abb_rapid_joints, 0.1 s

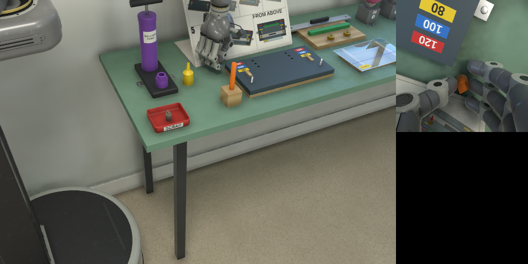R joints 16 73 36 80 -67 52 -171, 679 78 39, 0 0 -100, -96 -29 0, 14, tips 0 -19 175, 30 16 177, 0 19 178, -30 17 177. Torso joints 909. Base. Camera 27 -953 792, 37 65 -67, 88 -47 3
MoveAbsJ [16.4,72.8,36.3,80.2,-67.0,52.1,-171.1], vmax, fine, tool0;
g_MoveTo 14.1;
Set_thumb [0.0,-18.8,175.4];
Set_index [30.3,16.1,177.2];
Set_middle [0.0,18.6,178.3];
Set_ring [-30.3,16.6,177.4];
Set_torso [908.7];
Set_base [0.0,0.0,0.0];

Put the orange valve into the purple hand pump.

MoveAbsJ [17.5,68.7,37.3,83.2,-65.8,53.6,-171.2], vmax, fine, tool0;
g_MoveTo 0.0;
Set_thumb [0.0,-15.4,174.2];
Set_index [30.3,16.0,177.2];
Set_middle [0.0,14.5,177.4];
Set_ring [-30.3,16.5,177.4];
